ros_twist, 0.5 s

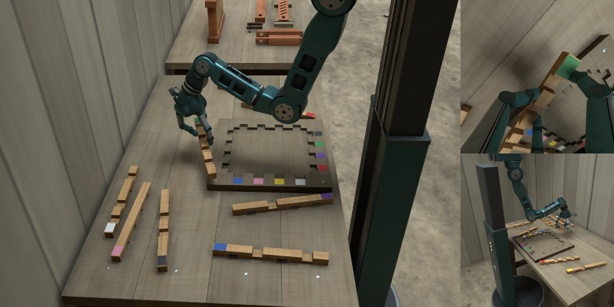R 462 -114 80, -9 -8 -99, -96 -26 11, 72, tips 0 -3 150, 56 32 155, -56 32 155. Base. Camera 234 1083 890, 8 -80 -60, -100 -7 -4

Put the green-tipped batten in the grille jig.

twist: {linear: {x: -0.064, y: -0.043, z: 0.068}, angular: {x: -0.40, y: -0.30, z: 1.26}}
gripper: {position: 0.057}
thumb: {thumb_x: 0.000, thumb_y: 0.000, thumb_z: 0.000}
index: {index_x: 0.000, index_y: 0.000, index_z: 0.000}
middle: {middle_x: 0.000, middle_y: 0.000, middle_z: 0.000}
cmd_vel: {linear: {x: 0.000, y: 0.000}, angular: {z: 0.000}}
